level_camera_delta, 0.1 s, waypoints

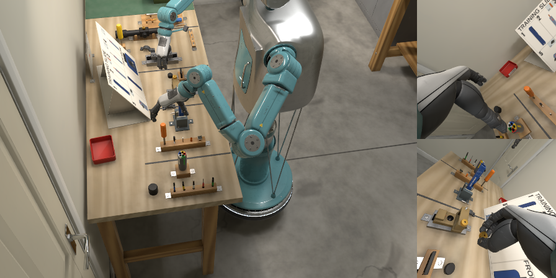R -171 1421 1556, 0 100 0, -29 0 -96, 11, tips 15 34 124, 24 60 125, 6 61 124. L -114 1241 1092, 0 100 0, 99 0 17, 96, tips 15 12 123, 21 -106 124, 4 -106 125. Base. Camera 2375, 2 78 62, 100 -2 0

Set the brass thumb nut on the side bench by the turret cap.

R468536552499557500489t501513496i498492497m500495498 L500500500500500500500 B500500500
